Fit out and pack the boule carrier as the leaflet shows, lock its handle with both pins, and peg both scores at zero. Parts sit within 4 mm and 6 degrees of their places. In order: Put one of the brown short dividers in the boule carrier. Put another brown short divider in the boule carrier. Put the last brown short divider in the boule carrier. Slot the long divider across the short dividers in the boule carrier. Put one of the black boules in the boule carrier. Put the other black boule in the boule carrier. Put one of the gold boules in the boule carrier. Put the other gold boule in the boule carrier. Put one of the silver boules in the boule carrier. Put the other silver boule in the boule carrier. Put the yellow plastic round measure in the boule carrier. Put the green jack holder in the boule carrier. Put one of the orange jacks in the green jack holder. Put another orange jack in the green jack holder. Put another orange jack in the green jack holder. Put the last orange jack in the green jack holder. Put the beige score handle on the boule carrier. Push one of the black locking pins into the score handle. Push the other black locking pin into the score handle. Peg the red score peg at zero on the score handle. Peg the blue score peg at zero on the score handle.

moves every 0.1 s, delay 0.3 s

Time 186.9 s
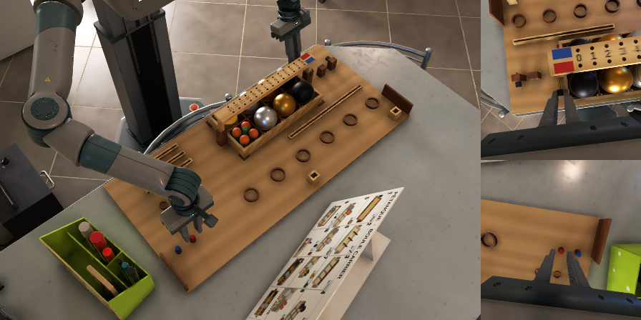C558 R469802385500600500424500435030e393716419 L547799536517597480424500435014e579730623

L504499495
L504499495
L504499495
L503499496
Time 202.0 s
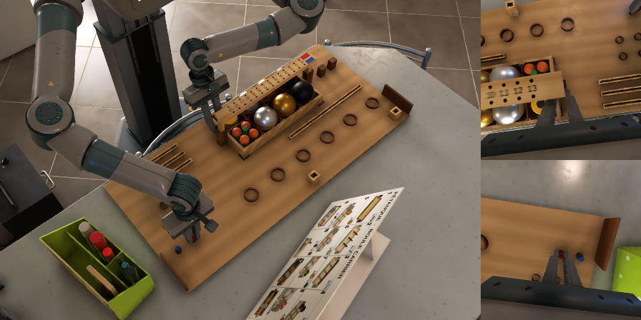C558 R469809385500600500424499435012e394720419 L484799471518596479423500436022e546733527

R516471529 L491476516
R525472544 L501472520e508484502
R530478553 L515471523501500501500e520479512
R532482557 L532475530502500502500e532483527
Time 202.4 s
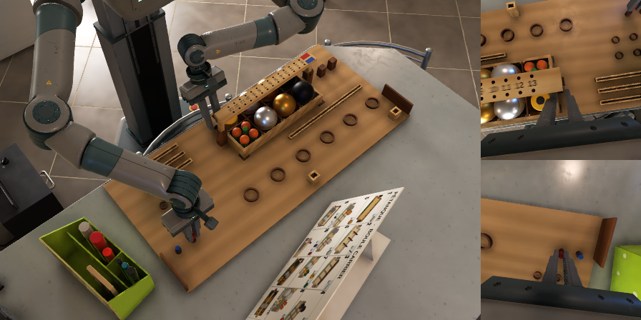C558 R470805386500600500424500435012e393718419 L482796472518596478423500436021e545732526

R533484557501500500500 L543482536503500502500e541488540
R533484558 L549487540503500502500e544491549
R532484558e531492504 L550490542504499502500e542491553
R532484558 L550490542504499502500e541491558
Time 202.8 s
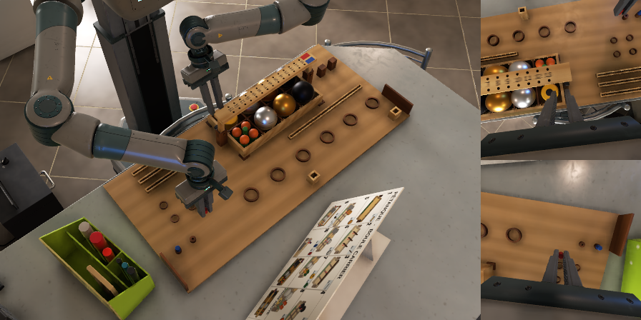C558 R481796404500600499424499435012e399713419 L487786481517596479423499436021e555725533

R532485557 L550490542504500502500e539491563
R532485557 L550490543503500502500e536490567
R532484557 L550490542503500502500e532488569
R532484557 L550491542503499502500
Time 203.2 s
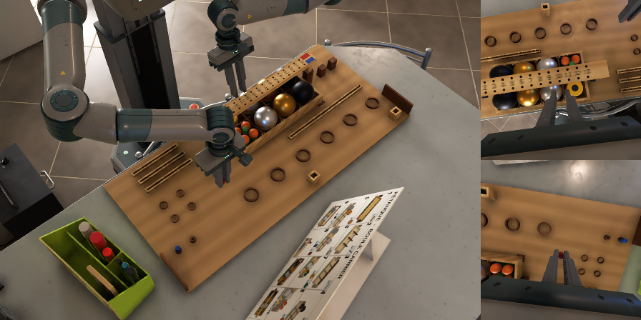C558 R492791424500600499424499435012e410710421 L505782496514597483423500436021e570721553

R532484557 L550491542504499502500
R532485557 L549490542503500502500
R532485557 L549490542503500502500
R532485557 L549490542503500502500
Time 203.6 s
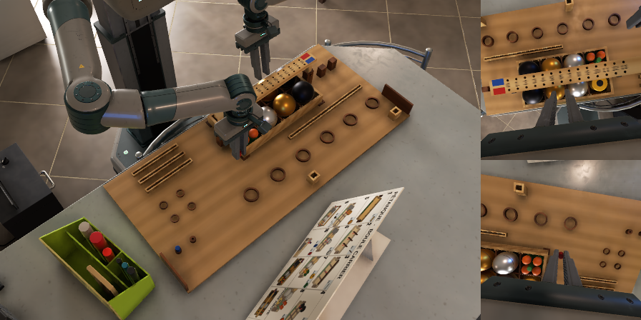C558 R504785444500600499424499435012e424708425 L523779510511598486423500436021e580717579

R531485557 L549490541503499502500
R531485556 L549490541503499502500
R531485556 L549490541503500502500e495488563
R531485556501500499500 L549490541504500502500e493488558
